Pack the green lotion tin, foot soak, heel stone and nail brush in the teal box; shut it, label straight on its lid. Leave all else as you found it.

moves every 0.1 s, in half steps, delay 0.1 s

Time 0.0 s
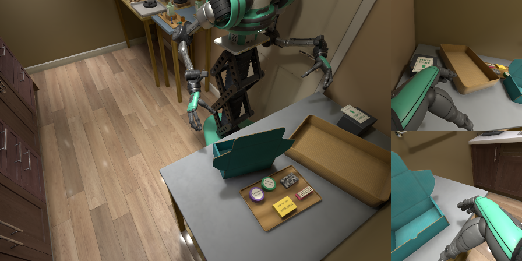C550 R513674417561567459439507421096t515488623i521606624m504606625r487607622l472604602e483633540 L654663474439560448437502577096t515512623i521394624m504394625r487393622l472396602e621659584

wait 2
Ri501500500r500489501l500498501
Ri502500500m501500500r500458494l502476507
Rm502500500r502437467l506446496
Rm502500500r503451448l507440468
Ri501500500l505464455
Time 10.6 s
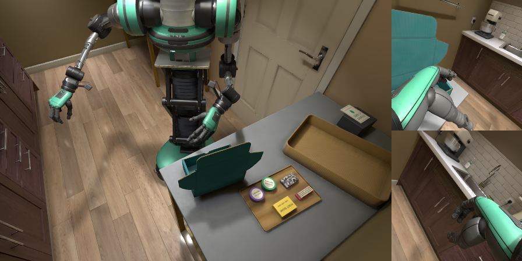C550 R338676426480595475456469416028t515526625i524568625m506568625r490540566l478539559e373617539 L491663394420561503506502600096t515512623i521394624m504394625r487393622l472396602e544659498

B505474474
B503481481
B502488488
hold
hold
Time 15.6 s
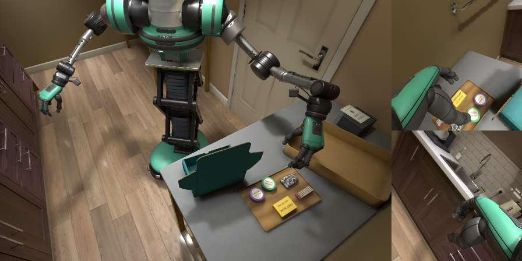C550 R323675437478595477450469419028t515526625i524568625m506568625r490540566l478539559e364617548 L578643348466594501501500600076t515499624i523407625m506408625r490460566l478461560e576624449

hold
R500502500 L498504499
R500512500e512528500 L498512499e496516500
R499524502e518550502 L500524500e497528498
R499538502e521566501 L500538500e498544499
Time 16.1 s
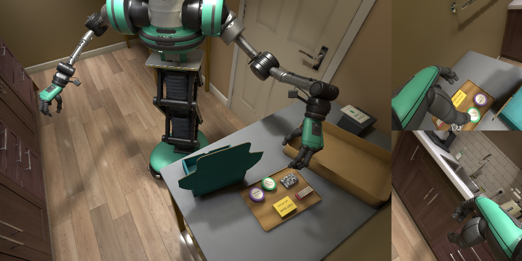C550 R323677437478595477450469419028t515526625i524568625m506568625r490540566l478539559e365618548 L578644348466594500500500600076t515499624i523407625m506408625r490460566l478461560e576625449

R500544500e519570500 L500546500e500550500
R500554500e519574495 L500556500e500554500
R500558500e519570495 L500556500e500554500
R500550500e514562497 L500550500e501550498
R500544500e511556497 L500544500e501548498
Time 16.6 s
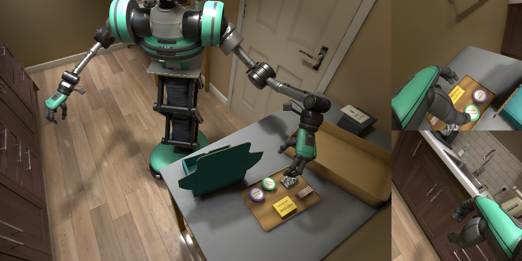C550 R323690437478595477450469419028t515526625i524568625m506568625r490540566l478539559e370636548 L578658348466594500500500600076t515499624i523407625m506408625r490460566l478461560e575637449

R500540500e508552498 L500540500e504546498
R500542500e508552498 L500540500e504546498
R500544500502500501500e509552496 L500544500e502548497
R500542500e509550496 L500544500e501548498
R500542500e509550496 L500544500e501546498
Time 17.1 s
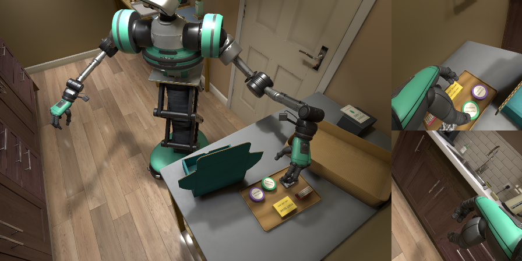C550 R323701437478595478450469419028t515526625i524568625m506568625r490540566l478539559e373650547 L578669348466594500500500600076t515499624i523407625m506408625r490460566l478461560e576650449

R499540502e508548498 L500542500e504546498
R499542502e508548498 L500542500e502548497
R500542500e509548496 L500540500e502548497
R501540498e509548496 L498540499e502546497
R500542500e509548496 L498542499e504546498
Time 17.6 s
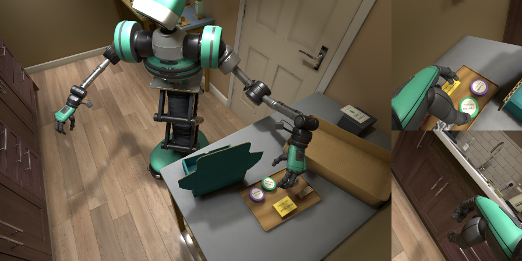C550 R323712437477595478450469419028t515526625i524568625m506568625r490540566l478539559e375662546 L578680348466594500500500600076t515499624i523407625m506408625r490460566l478461560e576662448

R499544502e511550497 L500544500e504548498
R500542500e512552496 L502542501e504550498
R500538500e512550496 L502538501e504550498
R500532500498500499500e511548497 L499530502e505546496
R500520500e511538497 L500516500e505534496
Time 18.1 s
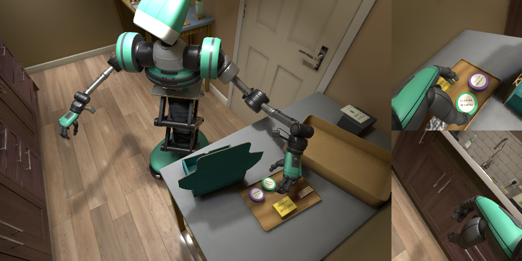C550 R323722437477595478450469419028t515526625i524568625m506568625r490540566l478539559e378674545 L578690348466594500500500600076t515499624i523407625m506408625r490460566l478461560e577674448

Re509524496
L500498500
hold
hold
hold
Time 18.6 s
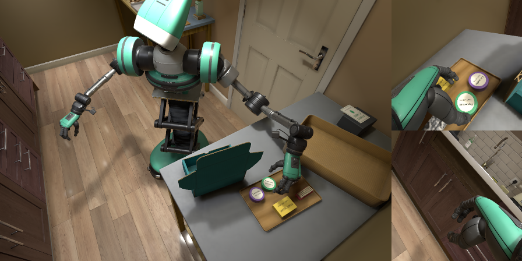C550 R323724437478595477450469419028t515526625i524568625m506568625r490540566l478539559e379679545 L578691348466594500500500600076t515499624i523407625m506408625r490460566l478461560e578678447

hold
L495520504
L491536506
L491546506
L495542504498500499500
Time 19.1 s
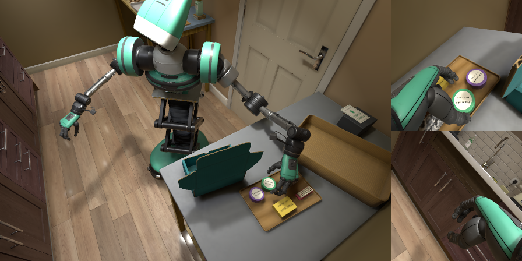C550 R323724437478595477450469419028t515526625i524568625m506568625r490540566l478539559e379680545 L577696349466594500500500600076t515499624i523407625m506408625r490460566l478461560e577680449

L496542502
L499536502
L500522500
L500510500
hold
